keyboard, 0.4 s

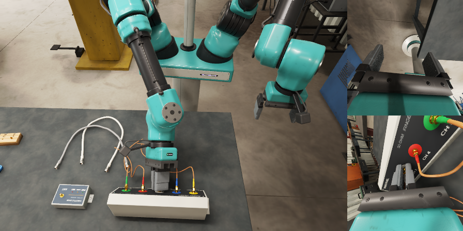R -44 568 259, -3 58 -82, -53 68 50, 7. L 299 484 444, 0 100 0, -99 0 14, 94. Camera 633, -1 74 67, 100 1 0

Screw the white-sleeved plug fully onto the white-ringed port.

R> i1 q14 j20 z15
